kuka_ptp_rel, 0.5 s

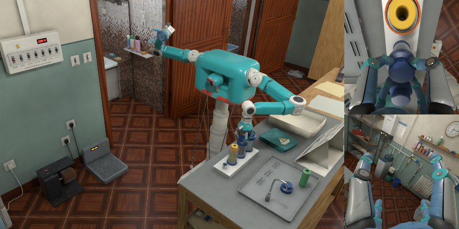R joints 45 82 15 130 -102 63 -32, 412 -292 1446, 90 44 -7, 39 -86 -33, 126, tips 0 -73 123, 72 0 123, 0 72 123, -72 0 123. L joints 26 81 -27 121 -97 91 -1, 351 407 987, -1 0 -100, 73 -69 0, 42, tips 0 27 123, 27 0 123, 0 -28 123, -28 0 122. Torso joints 515. Base. Camera 1658 1071 1996, -61 -60 -52, -71 71 2

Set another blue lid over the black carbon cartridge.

R: PTP_REL {A1 0.31, A2 0.12, A3 -0.25, A4 -0.09, A5 0.05, A6 -0.01, A7 0.06}
L: PTP_REL {A1 0.26, A2 0.72, A3 -0.63, A4 0.01, A5 0.42, A6 -0.98, A7 -61.82}
L: GRIP(27.0)
